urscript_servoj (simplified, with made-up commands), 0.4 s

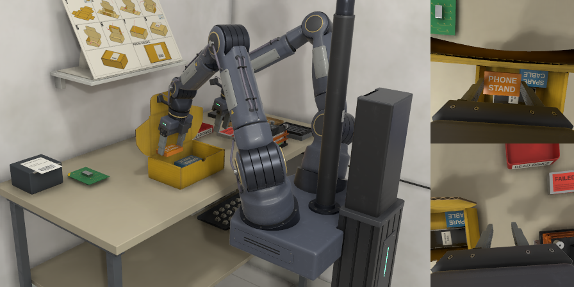R joints 12 28 19 102 -43 45 31, 518 -222 973, 27 0 -96, 0 -100 0, 40. L joints -45 46 -29 91 -5 40 26, 532 32 962, 26 0 -97, -1 -100 0, 79. Torso joints 530. Base. Camera -617 1252 1604, 58 -74 -35, -78 -62 2
right: servoj([0.2115, 0.4839, 0.3354, 1.7736, -0.7549, 0.7879, 0.5370])
right: rq_move(162)
left: servoj([-0.7793, 0.8067, -0.5122, 1.5908, -0.0957, 0.7053, 0.4454])
left: rq_move(72)
set_torso([0.530])
set_base([0.000, 0.000, 0.0000])

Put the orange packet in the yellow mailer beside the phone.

left: servoj([-0.7416, 0.8795, -0.4944, 1.5931, -0.0853, 0.6253, 0.4449])
left: rq_move(83)
set_base([0.000, 0.000, -0.0003])
